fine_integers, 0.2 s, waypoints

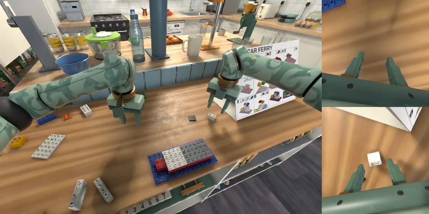R 658 -152 62, 0 1 -100, -48 -88 0, 48. L 512 183 68, 0 0 -100, 3 100 0, 48. Base. Head 10 42. Camera 214 14 436, 73 13 -67, 17 -98 0
65836,-15173,6224,-30363,7828,99,4848,51218,18273,6800,511,31363,38,4849,0,0,0,1751,7346

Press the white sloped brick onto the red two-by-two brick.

65875,-15067,6151,-30369,7856,11,4848,51199,18286,6808,510,31364,30,4849,5,8,3,1753,7344
